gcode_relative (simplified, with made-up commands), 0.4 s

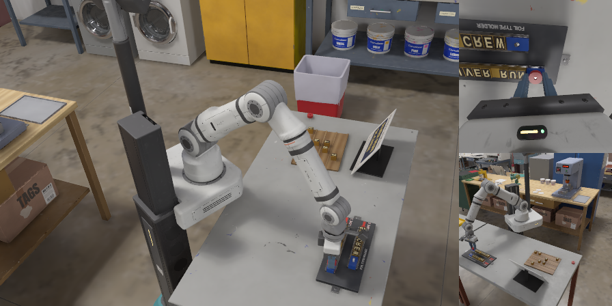R 162 -546 52, 0 0 -100, -80 -60 0, 27. Base. Camera -589 -1168 1244, 44 66 -61, 79 -60 -9

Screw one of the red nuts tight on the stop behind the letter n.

G91 G1 X0.1 Y0.0 Z0.5 A0.0 B0.2 C-7.3 S42.1
